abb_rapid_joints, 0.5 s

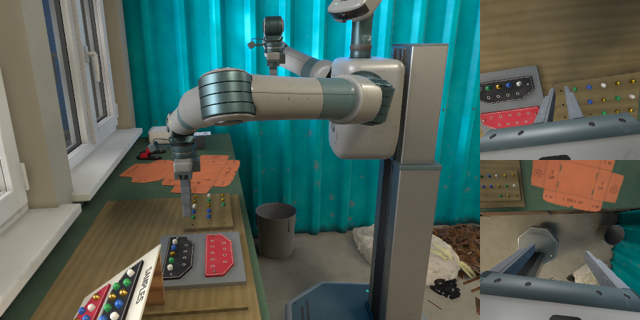R joints 111 57 -67 141 -50 104 -88, 325 -262 336, 0 0 -100, 0 -100 0, 128. L joints 101 43 -115 110 92 -71 75, 569 239 71, 0 1 -100, 17 -98 -1, 24. Torso joints 633. Base. Camera 300 1240 537, 10 -95 -29, -99 -10 -3
T_ROB_R: MoveAbsJ [110.9,57.0,-67.0,141.4,-50.1,104.4,-88.0], vmax, fine, tool0;
T_ROB_R: g_MoveTo 128.0;
T_ROB_L: MoveAbsJ [101.2,43.3,-114.9,110.0,91.7,-71.5,74.7], vmax, fine, tool0;
T_ROB_L: g_MoveTo 24.1;
Set_torso [632.8];
Set_base [0.0,0.0,0.0];

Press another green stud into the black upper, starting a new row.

T_ROB_R: MoveAbsJ [110.9,57.1,-67.0,141.5,-50.1,104.4,-88.0], vmax, fine, tool0;
T_ROB_L: MoveAbsJ [97.4,38.0,-114.3,109.5,88.9,-69.5,80.5], vmax, fine, tool0;
Set_base [0.0,0.1,0.0];
